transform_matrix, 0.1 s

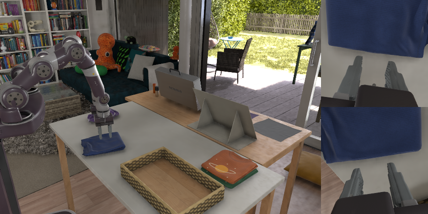R 441 -82 912, 0 0 -100, 100 0 0, 42. L 438 88 911, -1 0 -100, -100 0 1, 39. Base. Camera 297 -1383 1602, 31 87 -38, 94 -34 0
right matrix: -0.005 1.000 0.001 0.441 1.000 0.005 0.002 -0.082 0.002 0.001 -1.000 0.912; gripper: 0.042
left matrix: -0.004 -1.000 -0.007 0.438 -1.000 0.004 0.003 0.088 -0.003 0.007 -1.000 0.911; gripper: 0.039
base: 0.000 0.000 0.000

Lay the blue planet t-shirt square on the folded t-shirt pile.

right matrix: -0.005 1.000 -0.017 0.457 1.000 0.005 -0.002 -0.080 -0.002 -0.017 -1.000 0.912
left matrix: -0.004 -1.000 -0.025 0.453 -1.000 0.004 -0.001 0.086 0.001 0.025 -1.000 0.910; gripper: 0.042
